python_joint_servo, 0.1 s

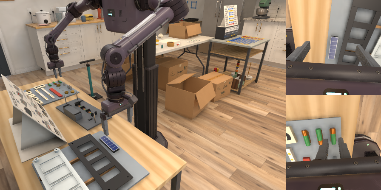R joints -19 77 -19 78 -49 -4 -11, 275 -570 64, 0 0 -100, -100 6 0, 23. L joints 84 54 -115 78 -60 3 21, 499 378 157, 0 0 -100, 100 -7 0, 110. Torso joints 851. Base. Camera 913 873 618, -67 -59 -46, -66 76 -1
right.servo_j([-0.340, 1.346, -0.339, 1.355, -0.859, -0.073, -0.184])
right.gripper.move(0.023)
left.servo_j([1.471, 0.943, -2.015, 1.359, -1.040, 0.047, 0.372])
left.gripper.move(0.110)
torso.move(0.851)
base.move(0.000, 0.000, 0.000)

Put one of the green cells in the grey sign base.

right.servo_j([-0.331, 1.336, -0.344, 1.347, -0.859, -0.079, -0.192])
left.servo_j([1.471, 0.943, -2.015, 1.360, -1.040, 0.046, 0.372])
